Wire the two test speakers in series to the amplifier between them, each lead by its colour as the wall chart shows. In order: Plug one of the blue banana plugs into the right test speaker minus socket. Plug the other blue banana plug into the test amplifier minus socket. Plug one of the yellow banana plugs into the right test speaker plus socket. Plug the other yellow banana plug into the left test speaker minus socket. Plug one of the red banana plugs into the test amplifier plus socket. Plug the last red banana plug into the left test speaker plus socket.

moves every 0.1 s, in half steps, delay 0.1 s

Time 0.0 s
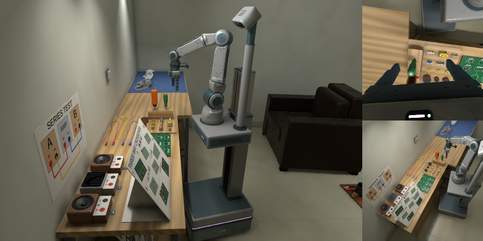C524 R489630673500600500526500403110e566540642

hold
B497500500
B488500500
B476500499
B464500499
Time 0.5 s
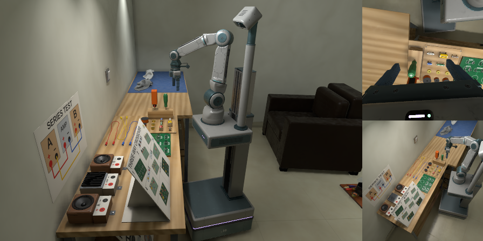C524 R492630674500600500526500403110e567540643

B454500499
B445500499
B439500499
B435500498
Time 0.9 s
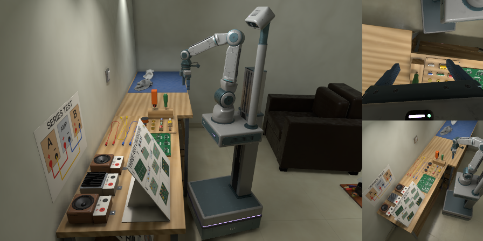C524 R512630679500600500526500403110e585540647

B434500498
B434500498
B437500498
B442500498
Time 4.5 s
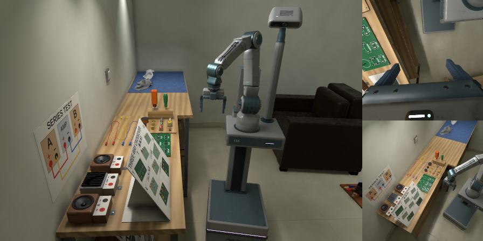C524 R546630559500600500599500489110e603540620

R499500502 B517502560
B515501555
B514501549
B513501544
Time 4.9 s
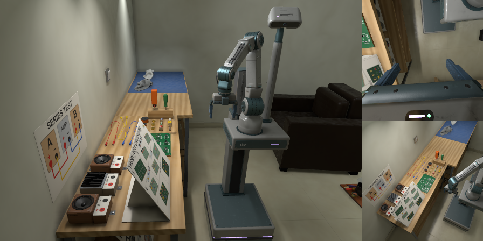C524 R558630542500600500600500506110e603540611

B511501539
B508501532
B506501524
B504501517
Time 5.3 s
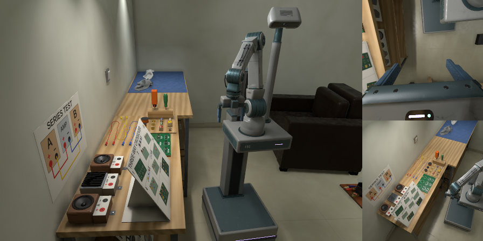C524 R566630532500600500599500517110e603540606

R498500501 B503501510
hold
B502501497
B503501489
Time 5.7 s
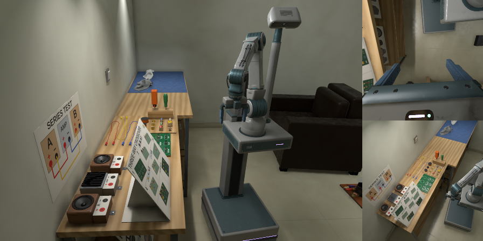C524 R568630530500600500598500519110e604540604

R501500498 B505501481
B508501474
B510501467
R500500500 B512500460
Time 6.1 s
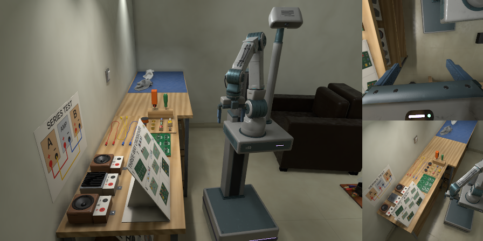C524 R564630530500600499599500514110e604540602

B514500453
B516500448
B518500442
R498500499 B520499435
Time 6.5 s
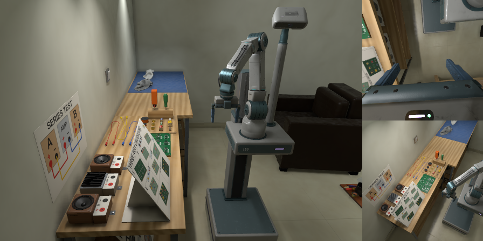C524 R556630530500600500600500502110e604541598

B521499429
B522499424
B524498420
B525498415
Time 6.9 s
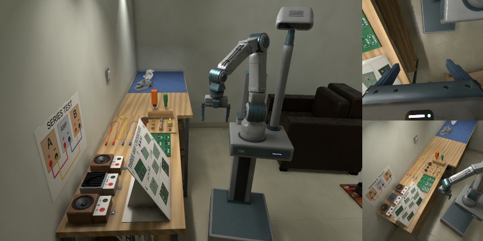C524 R543630533500600500599500483110e604540590

B526498412
B527497411
R499500502 B528497408
B529497407
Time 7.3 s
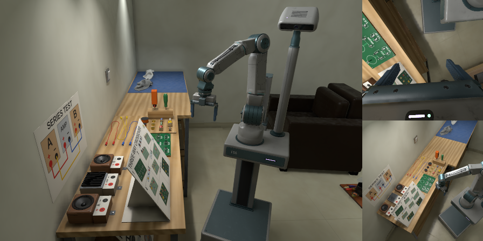C524 R529630540500600500592500460110e601540582

B529497407
B529497406
B529496406
B529496407
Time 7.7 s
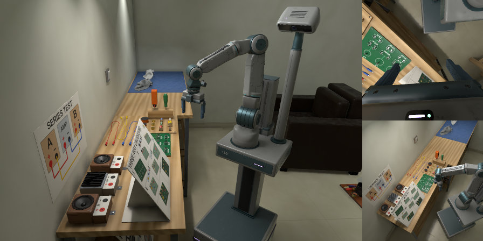C524 R515630552500600500578500438110e596540573

B529496410
B529497414
B528497416
B527497418
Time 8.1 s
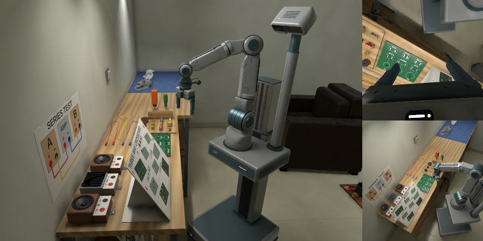C524 R505630566500600500560500420110e588540566

B526497421
R500500500 B525497426
B524497430
B522497434
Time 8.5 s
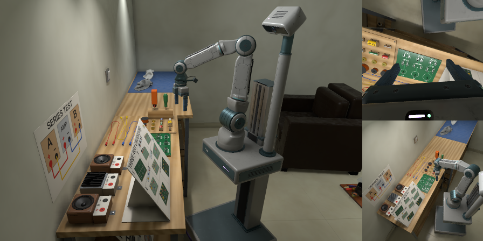C524 R499630581500600500539500408110e580540561

B521498439
B519498444
B518498448
B516498452
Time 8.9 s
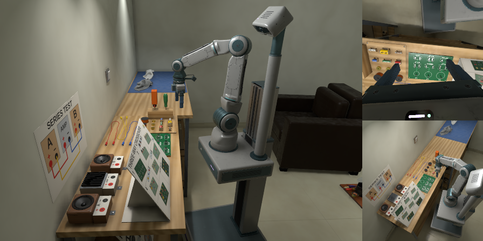C524 R497630593500600500522500402110e573540559

R500500500 B514498458
B512498464
B510498469
B508498475
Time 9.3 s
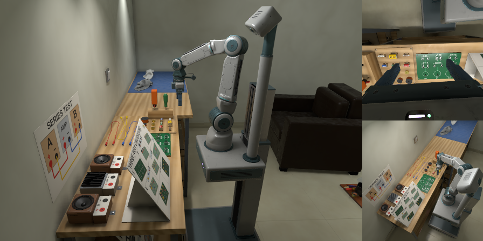C524 R497630601500600500510500400110e567540558

B506498481
B503498488
R499500498 B501499494
hold
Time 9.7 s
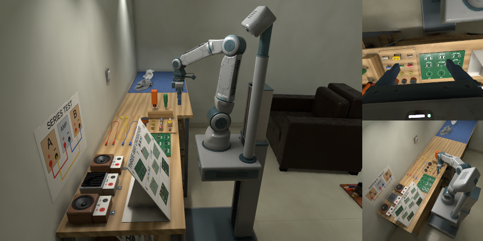C524 R497630604500600500505500400110e565540558

hold
hold
R488504497499504498500 B500500500
R475510493495510495500
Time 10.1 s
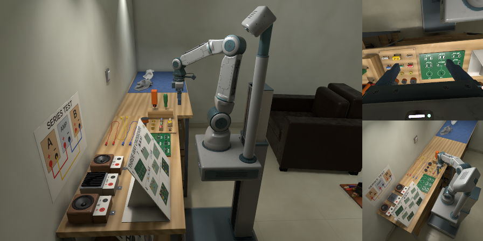C524 R497630604500600500505500400110e565540558

R449522488489522489500
R430532483484534483500
R413542477479544478500
R406546473474550474500
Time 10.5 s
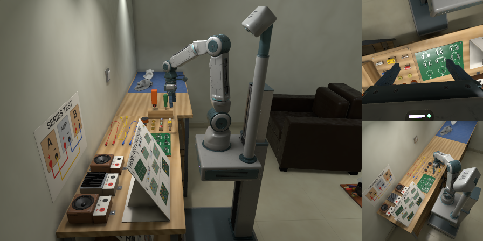C524 R485635601509599490485491402110e545540556

R402552473472554472500
R398556472472556472500
R398556470472558472500
R398556470472558472460
